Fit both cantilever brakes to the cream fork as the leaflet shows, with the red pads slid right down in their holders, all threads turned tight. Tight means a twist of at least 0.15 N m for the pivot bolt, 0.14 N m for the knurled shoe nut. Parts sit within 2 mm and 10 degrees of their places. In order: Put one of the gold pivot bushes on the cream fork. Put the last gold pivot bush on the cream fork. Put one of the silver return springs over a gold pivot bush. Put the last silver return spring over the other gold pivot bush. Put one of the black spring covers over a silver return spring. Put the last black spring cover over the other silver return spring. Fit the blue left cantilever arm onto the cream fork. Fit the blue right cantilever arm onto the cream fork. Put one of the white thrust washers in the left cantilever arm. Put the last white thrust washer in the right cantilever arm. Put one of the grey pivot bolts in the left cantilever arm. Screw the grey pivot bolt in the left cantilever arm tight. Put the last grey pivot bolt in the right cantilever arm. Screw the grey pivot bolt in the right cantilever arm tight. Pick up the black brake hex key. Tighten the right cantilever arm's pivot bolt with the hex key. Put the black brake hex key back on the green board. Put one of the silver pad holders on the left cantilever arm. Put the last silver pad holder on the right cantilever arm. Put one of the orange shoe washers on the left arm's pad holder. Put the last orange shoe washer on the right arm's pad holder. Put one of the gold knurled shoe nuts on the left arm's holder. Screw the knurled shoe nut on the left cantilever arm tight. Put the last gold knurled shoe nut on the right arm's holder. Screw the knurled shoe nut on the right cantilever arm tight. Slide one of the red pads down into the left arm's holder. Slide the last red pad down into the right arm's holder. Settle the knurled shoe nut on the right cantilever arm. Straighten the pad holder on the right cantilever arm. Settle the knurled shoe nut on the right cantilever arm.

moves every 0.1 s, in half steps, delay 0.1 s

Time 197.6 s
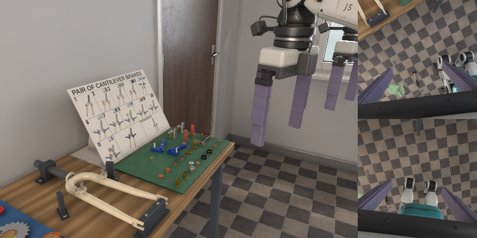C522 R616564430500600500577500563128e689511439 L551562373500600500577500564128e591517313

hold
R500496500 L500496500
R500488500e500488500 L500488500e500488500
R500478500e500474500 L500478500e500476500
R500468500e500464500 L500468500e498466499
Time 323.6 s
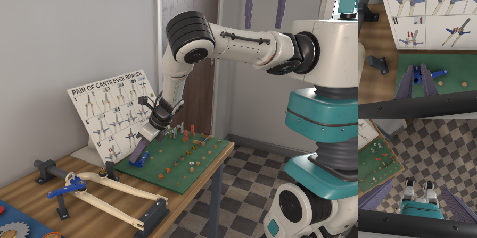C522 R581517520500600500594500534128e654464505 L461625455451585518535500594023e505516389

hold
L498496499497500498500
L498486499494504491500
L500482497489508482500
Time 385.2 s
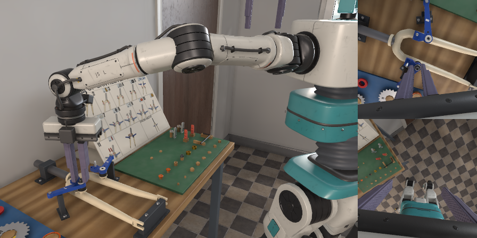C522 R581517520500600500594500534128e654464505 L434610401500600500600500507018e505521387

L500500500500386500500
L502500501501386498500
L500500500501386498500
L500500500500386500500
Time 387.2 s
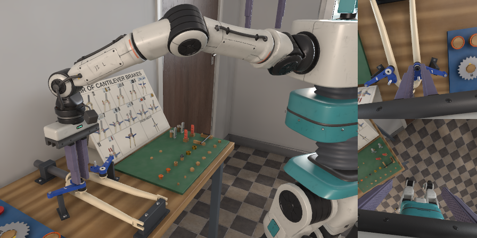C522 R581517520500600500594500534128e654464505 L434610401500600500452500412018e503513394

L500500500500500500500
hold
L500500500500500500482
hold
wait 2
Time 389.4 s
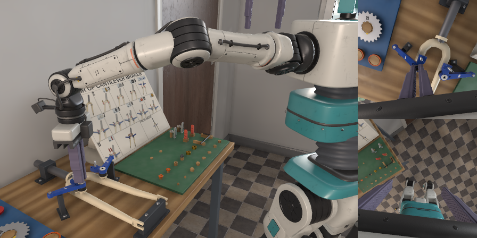C522 R581517520500600500594500534128e654464505 L434610401500600500514500599008e504518389

L501500498500614500500
L501500498498614499500
L501500498497614500500
L501500498500614500500
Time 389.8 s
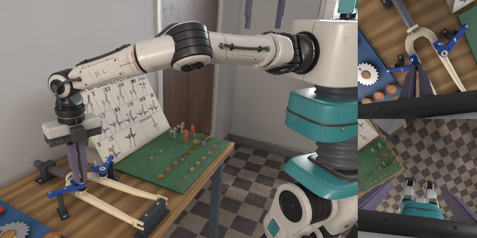C522 R581517520500600500594500534128e654464505 L434610401500600500585500553008e505520388

L501500498500614500500
L501498498500614500500
L500498497500614500500
L500498497500614500500
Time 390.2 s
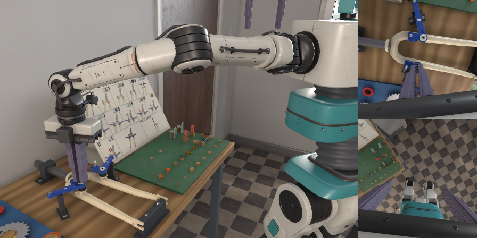C522 R581517520500600500594500534128e654464505 L434610401500600500595500469008e505521388

L500498497499614502500
L500498497499614502500
L500498497500606500500
L500498497500566500500
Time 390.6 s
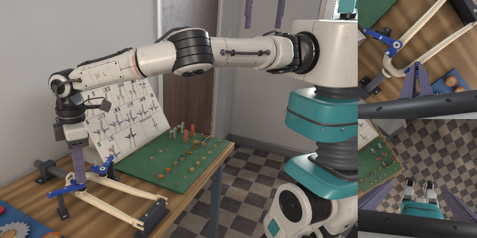C522 R581517520500600500594500534128e654464505 L434610401500600500537500407008e505523387

L500498497500522500500
hold
hold
L498498499500498500510
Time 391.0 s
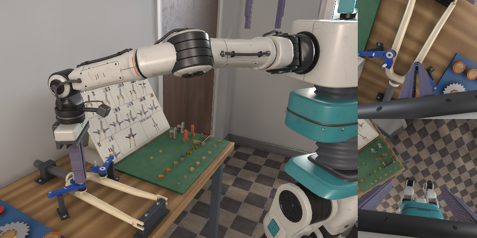C522 R581517520500600500594500534128e654464505 L434611401500600500508500400008e505523387

hold
hold
hold
L500500500500492500500
L502500501500452500500
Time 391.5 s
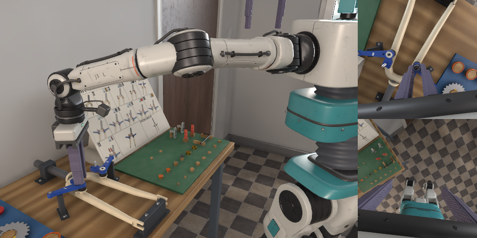C522 R581517520500600500594500534128e654464505 L434610401500600500509500400018e505523387

L502500501500410500500
L499500502500392500500
L499500502500388500500
L499500502500388500500
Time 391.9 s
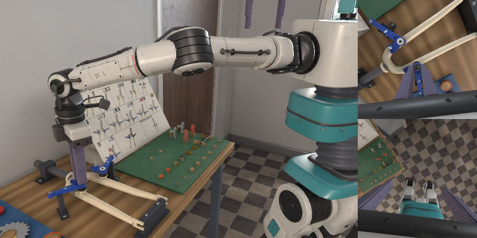C522 R581517520500600500594500534128e654464505 L434610401500600500577500436018e505522387

L500500500500388500500
L500500500500388500500
L500500500500388500500
L500500500500388500500
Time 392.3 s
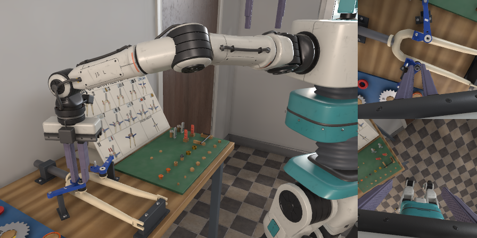C522 R581517520500600500594500534128e654464505 L434610401500600500599500516018e505520388

L500500500500388500500
L500500500500388500500
L502502501500388500500
L502502501501388498500
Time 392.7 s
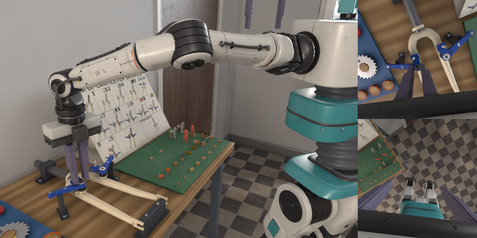C522 R581517520500600500594500534128e654464505 L434611401499600500552500585018e505519389

L500500500501388498500
L500498500500388500500e497502500
L500500500500388500500
L500500500500388500500
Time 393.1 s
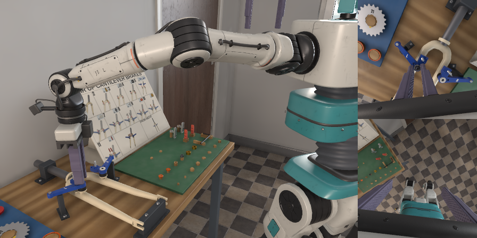C522 R581517520500600500594500534128e654464505 L434610401500600500480500598018e504518389

L500500500500388500500
L500500500500388500500
L500500500500396500500
L500500500500436500500
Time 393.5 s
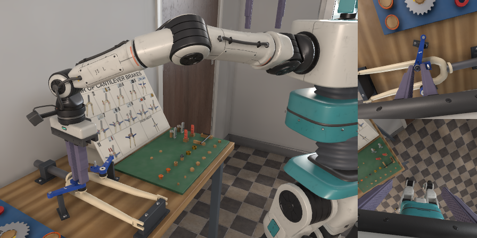C522 R581517520500600500594500534128e654464505 L434611401500600500413500549018e504517390

L500500500
hold
L501500498500500500500
L500500500
hold
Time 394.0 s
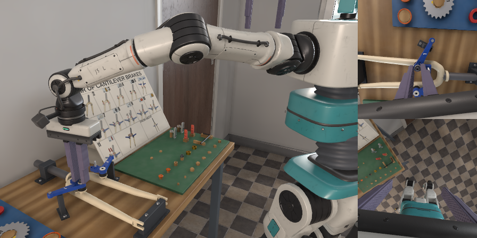C522 R581517520500600500594500534128e654464505 L434611401500600500405500532018e504516391

L500500500500500500482
hold
hold
hold
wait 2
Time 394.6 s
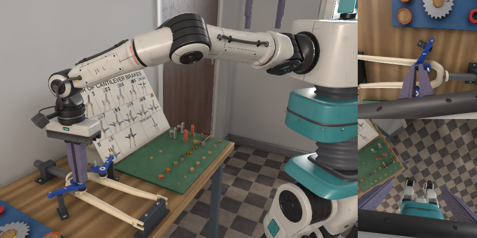C522 R581517520500600500594500534128e654464505 L434611401500600500405500532008e504516391

L500500500500508500500
L500500500500548500500
L500500500500588500500
L501500498500606500500
L501500498500608500500
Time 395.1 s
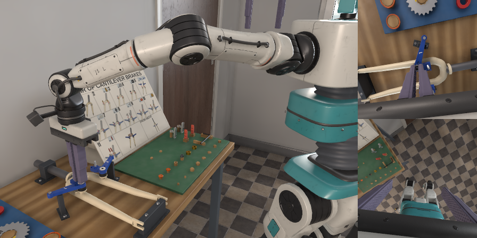C522 R581517520500600500594500534128e654464505 L434611401500600500422500563008e504517390

L501500498500608500500
L501500498500610500500
L501500498498610499500
L501500498498610499500
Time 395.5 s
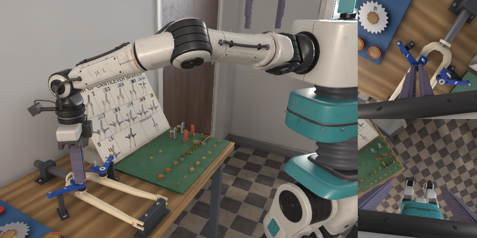C522 R581517520500600500594500534128e654464505 L434611401500600500495499600008e504519389

L501500498500610500500
L501500498500608500500
L501500498500608500500
L501500498500610500500
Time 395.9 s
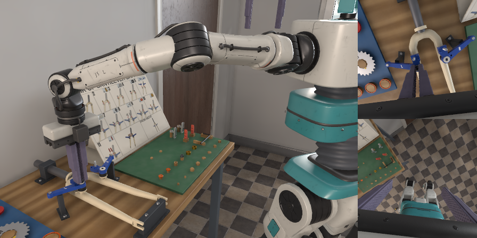C522 R581517520500600500594500534128e654464505 L434611401500600500578500563008e505521388

L501500498500610500500
L501500498499608502500
L501500498499608502500
L501500498500610500500
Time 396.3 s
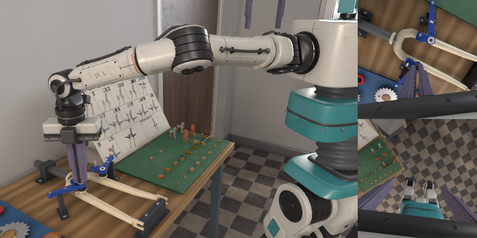C522 R581517520500600500594500534128e654464505 L434611401500600500599500484008e505522387

L501500498500610500500
L501500498500610500500
L501500498498610499500
L501500498498604499500
